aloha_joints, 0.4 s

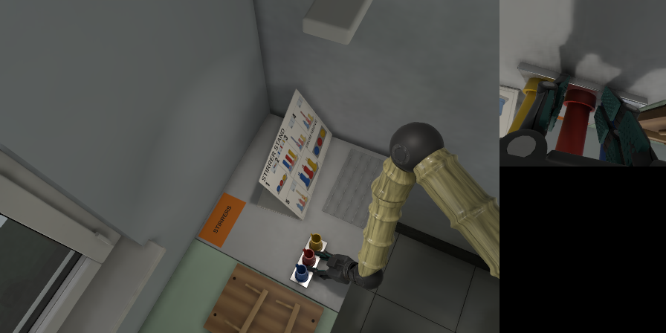R joints 100 33 16 119 -5 57 146, 643 -281 35, 70 1 -72, -2 100 0, 47. Torso joints 800. Base. Camera 528 32 1467, 33 -34 -88, -86 -49 -13
[1.753, 0.570, 0.274, 2.085, -0.088, 0.997, 2.553, 0.42, 0.800, 0.000, 0.000, 0.000]

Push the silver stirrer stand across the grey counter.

[1.753, 0.543, 0.289, 2.013, -0.060, 0.934, 2.556, 0.42, 0.804, 0.000, 0.000, 0.000]
